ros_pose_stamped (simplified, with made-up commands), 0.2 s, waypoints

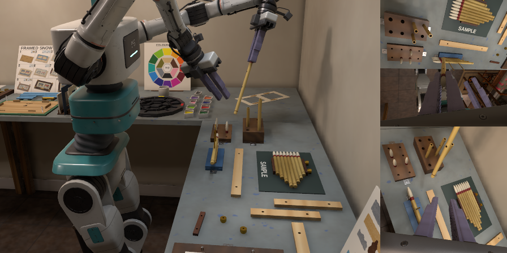R 435 49 246, 51 28 -81, 79 -53 31, 24. L 543 214 337, -28 -36 -89, 33 -91 26, 10. Base. Camera 447 -1201 628, -9 92 -37, 100 9 -3
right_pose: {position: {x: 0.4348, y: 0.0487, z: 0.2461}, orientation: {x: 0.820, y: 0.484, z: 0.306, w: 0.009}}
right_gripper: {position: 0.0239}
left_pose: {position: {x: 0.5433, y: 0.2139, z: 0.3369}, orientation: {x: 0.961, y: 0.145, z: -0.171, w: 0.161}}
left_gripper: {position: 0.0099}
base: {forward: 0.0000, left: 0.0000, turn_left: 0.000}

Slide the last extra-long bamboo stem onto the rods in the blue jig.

right_pose: {position: {x: 0.4437, y: 0.0527, z: 0.2623}, orientation: {x: 0.825, y: 0.427, z: 0.371, w: 0.009}}
left_pose: {position: {x: 0.5277, y: 0.1678, z: 0.3122}, orientation: {x: 0.922, y: 0.211, z: -0.235, w: 0.226}}
left_gripper: {position: 0.0000}
base: {forward: 0.0003, left: -0.0001, turn_left: -0.001}
